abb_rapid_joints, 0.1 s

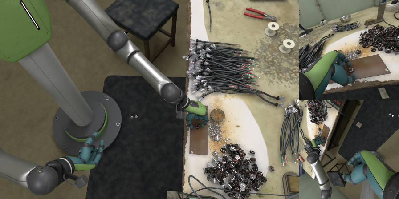R joints 53 21 -38 74 86 -93 87, 565 -25 251, -48 85 -21, 38 -1 -93, 20, tips 15 23 124, 15 71 125, 6 44 74, -10 41 66, -21 39 60. L joints 33 13 -10 60 -10 -56 71, 715 336 20, 31 -18 -93, -57 -82 -3, 22, tips 16 -20 124, 15 -71 126, 6 -44 73, -10 -41 65, -22 -39 59. Camera 877 -27 1031, -35 26 -90, 67 74 -5
T_ROB_R: MoveAbsJ [52.9,21.0,-38.4,74.1,86.1,-93.2,86.7], vmax, fine, tool0;
T_ROB_R: g_MoveTo 19.6;
T_ROB_R: Set_thumb [15.3,22.8,124.2];
T_ROB_R: Set_index [15.2,71.0,125.1];
T_ROB_R: Set_middle [6.4,43.8,73.9];
T_ROB_R: Set_ring [-9.8,40.6,65.6];
T_ROB_R: Set_little [-21.1,39.3,59.8];
T_ROB_L: MoveAbsJ [33.0,12.9,-9.8,59.8,-10.0,-55.7,71.4], vmax, fine, tool0;
T_ROB_L: g_MoveTo 22.1;
T_ROB_L: Set_thumb [16.1,-20.4,123.9];
T_ROB_L: Set_index [15.3,-71.4,125.6];
T_ROB_L: Set_middle [6.0,-43.7,73.4];
T_ROB_L: Set_ring [-10.2,-40.8,65.0];
T_ROB_L: Set_little [-21.9,-39.5,58.8];

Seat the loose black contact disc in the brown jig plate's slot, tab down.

T_ROB_R: Set_thumb [15.2,23.0,124.1];
T_ROB_R: Set_index [15.1,70.7,125.1];
T_ROB_R: Set_middle [6.3,43.9,74.2];
T_ROB_R: Set_little [-20.9,39.3,60.0];
T_ROB_L: MoveAbsJ [32.9,12.8,-9.9,59.7,-10.2,-55.5,71.6], vmax, fine, tool0;
T_ROB_L: g_MoveTo 24.3;
T_ROB_L: Set_thumb [12.9,-18.4,125.2];
T_ROB_L: Set_index [15.2,-71.7,125.6];
T_ROB_L: Set_middle [5.9,-43.9,73.7];
T_ROB_L: Set_ring [-10.2,-39.8,65.7];
T_ROB_L: Set_little [-21.3,-39.5,59.2];
